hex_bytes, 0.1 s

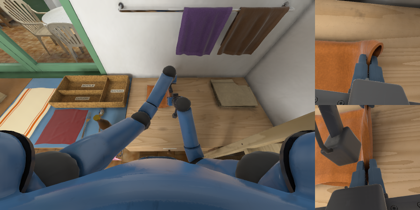R 96 620 440, -14 73 67, 99 6 14, 9. L 95 622 588, 12 88 45, 99 -6 -14, 7. Base. Head 0 58. Camera 1501, 0 85 53, 100 0 0

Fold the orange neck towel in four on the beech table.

81C7BC7EF7E48007E7F248077C47CD7B58007D1ED9800800800800800
